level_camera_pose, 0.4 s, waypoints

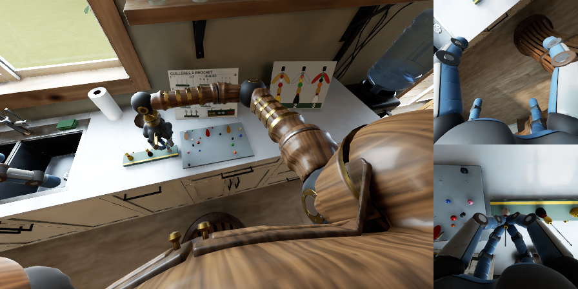R -271 655 422, 0 100 0, -85 0 53, 10, tips 0 -14 178, 14 0 178, 0 15 178, -15 0 178. L -410 264 41, 0 100 0, 90 0 44, 195, tips 0 110 179, 110 0 179, 0 -110 179, -110 0 179. Base. Camera 749, 0 84 54, 100 0 0
R432664356500600500415500553010t500500500i500500500m500500500r500500500 L398566260500600500590500544195t500500500i500500500m500500500r500500500 B500500500

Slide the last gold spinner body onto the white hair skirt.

R432667356500600500415500553000t500513493i480500488m499482489r520500488
